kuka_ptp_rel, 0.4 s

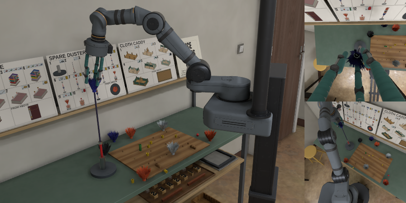R joints -9 -8 34 59 -29 87 153, 697 147 503, 26 1 -97, 31 -95 8, 45. Torso joints 986. Base. Camera -136 1270 888, 40 -85 -35, -91 -41 -4

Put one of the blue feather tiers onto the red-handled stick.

PTP_REL {A1 0.12, A2 -0.15, A3 -0.13, A4 1.86, A5 0.80, A6 -2.21, A7 1.01}
GRIP(39.0)
